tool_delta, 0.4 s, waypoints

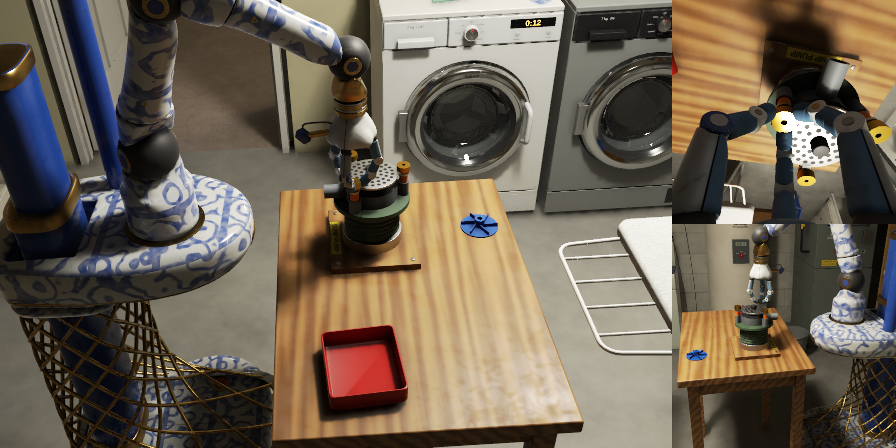R -2 792 1171, 0 100 0, 29 0 96, 20, tips 0 -17 146, 15 9 146, -16 10 146. Base. Camera 1784, -3 61 79, 100 4 0

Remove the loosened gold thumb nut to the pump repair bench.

R499499497501500402486t500515492i482491489m518488489 B500500501
